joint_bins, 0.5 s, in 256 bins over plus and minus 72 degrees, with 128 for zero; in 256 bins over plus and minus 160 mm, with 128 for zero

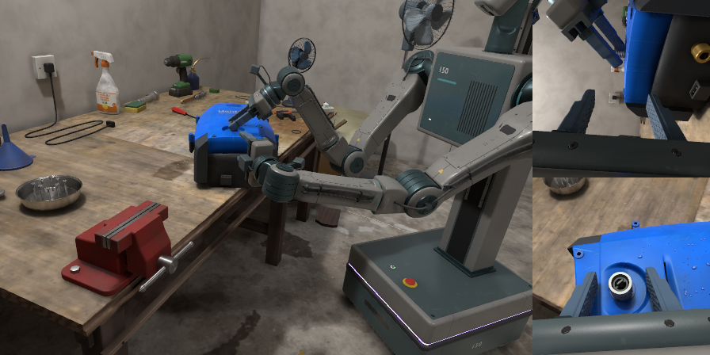R joints 41 -6 100 -19 -92 10, 749 -249 761, 73 -23 -64, -30 -95 0, 56. L joints 51 -11 49 83 -78 9, 770 -95 742, 8 -100 4, 2 -4 -100, 60. Torso joints 425. Camera 1095 790 1087, -37 -83 -41, -92 38 8

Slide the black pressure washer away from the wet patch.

128 128 128 128 128 128 46 128 128 128 128 128 128 139 128
